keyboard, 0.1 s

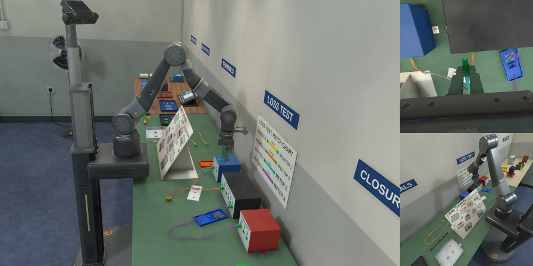R 165 711 1388, 1 100 1, 18 0 -98, 10. Base. Camera 923, 2 39 92, 100 -6 0

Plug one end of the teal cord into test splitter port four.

> a5 f18 s16 x10
